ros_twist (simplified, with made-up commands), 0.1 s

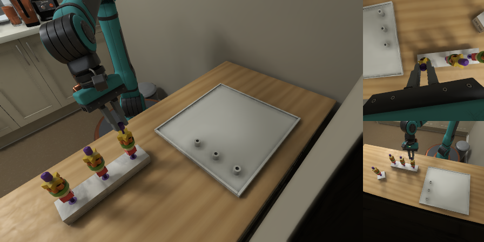R 573 -224 187, 33 6 -94, 19 -98 0, 17. Camera 974 -306 540, -58 42 -70, 63 77 -6

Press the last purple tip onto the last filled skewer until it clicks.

twist: {linear: {x: -0.003, y: 0.007, z: -0.043}, angular: {x: 0.00, y: 0.00, z: 0.00}}
gripper: {position: 0.000}
